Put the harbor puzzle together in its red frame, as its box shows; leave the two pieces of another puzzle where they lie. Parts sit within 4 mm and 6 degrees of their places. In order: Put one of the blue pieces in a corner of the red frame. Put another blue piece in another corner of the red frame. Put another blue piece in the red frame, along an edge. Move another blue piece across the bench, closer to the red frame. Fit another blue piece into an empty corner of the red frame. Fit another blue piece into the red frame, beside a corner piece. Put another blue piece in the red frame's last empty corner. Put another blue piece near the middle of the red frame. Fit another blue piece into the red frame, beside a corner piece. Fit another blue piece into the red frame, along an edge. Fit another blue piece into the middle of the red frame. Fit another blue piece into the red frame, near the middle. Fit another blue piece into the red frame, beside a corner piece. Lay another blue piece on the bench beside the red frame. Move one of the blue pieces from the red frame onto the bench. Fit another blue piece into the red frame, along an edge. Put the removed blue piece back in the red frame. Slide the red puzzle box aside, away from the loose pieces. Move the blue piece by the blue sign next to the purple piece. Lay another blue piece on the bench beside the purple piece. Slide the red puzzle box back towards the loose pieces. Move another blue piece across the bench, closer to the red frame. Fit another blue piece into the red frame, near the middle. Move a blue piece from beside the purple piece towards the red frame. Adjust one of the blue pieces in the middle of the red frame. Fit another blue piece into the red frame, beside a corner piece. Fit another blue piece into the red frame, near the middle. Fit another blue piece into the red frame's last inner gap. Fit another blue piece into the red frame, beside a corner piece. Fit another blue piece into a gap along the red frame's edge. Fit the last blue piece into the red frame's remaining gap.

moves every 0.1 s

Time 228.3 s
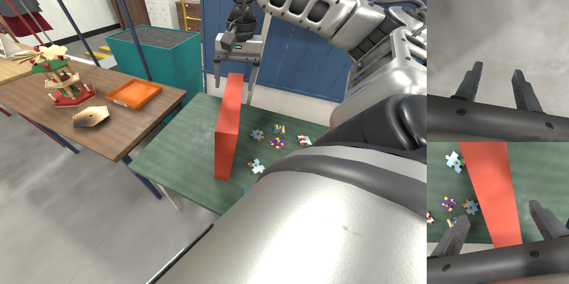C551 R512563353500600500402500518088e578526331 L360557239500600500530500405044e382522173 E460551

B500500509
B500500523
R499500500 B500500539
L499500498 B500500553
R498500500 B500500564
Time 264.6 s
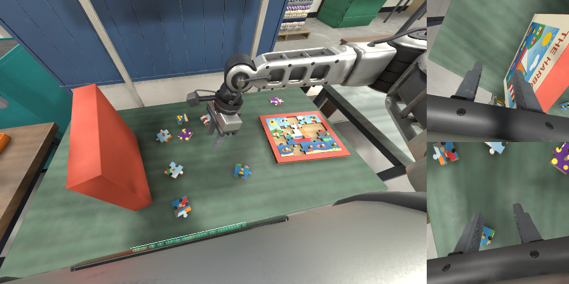C556 R493599315473596490467501594044e581537313 L380555305499600500584500555044e368521237 E489556

R448534490499512507500
R448534490499512507500
R449534491500511506500
R451534491500510505500
R458531493500508504500
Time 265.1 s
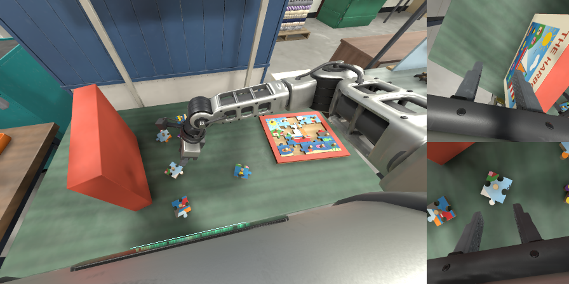C556 R466617309462592494486501599044e559551317 L380556305499600500583500555044e368521237 E489556

R468528495500506503500
R481522498501503502500
R491516500
R497508501
hold
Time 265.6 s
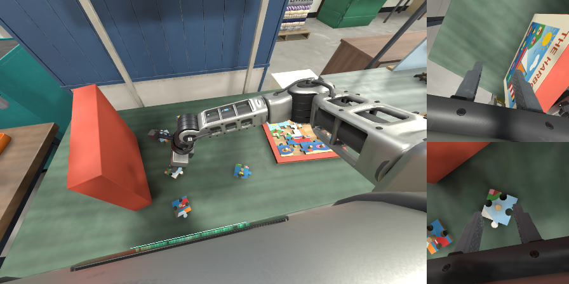C556 R458626307460591496490500599044e550559315 L380556305500600500584500555044e368521237 E489556

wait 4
R501500501
hold
hold
hold
R498504500500501500489
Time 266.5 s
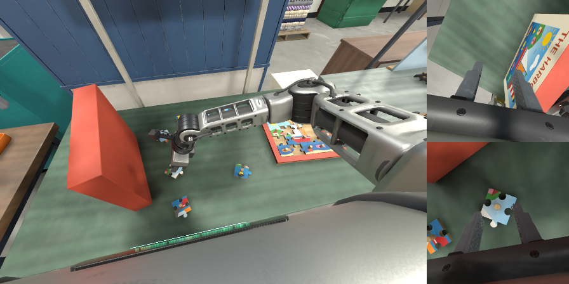C556 R459626308460591496490500599044e551559315 L380556305500600500584500555044e368521237 E489556

R497509499
R495516498
R494521498500500501500e492509496
R495519498
R496513499500499500489
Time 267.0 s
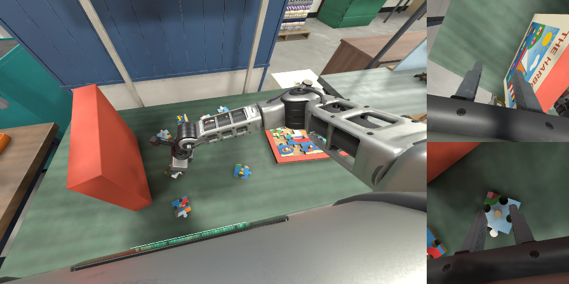C556 R456634307459591496491500600033e548562313 L380556305500600500583500555044e368521237 E489556

hold
R500502500500500500478
hold
hold
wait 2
R500495500
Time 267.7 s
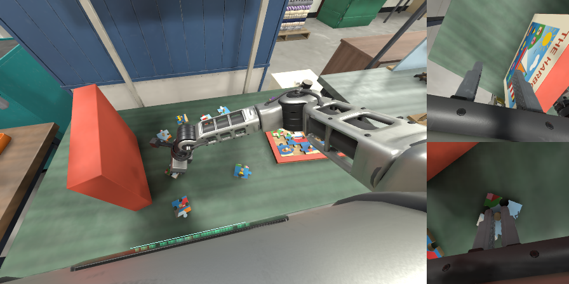C556 R456635307459591496490500600010e547563313 L380556305500600500584500555044e368521237 E489556

R500487500
R502477501
R506470503500499500500
R514469506500498500500
R523474509500497500500
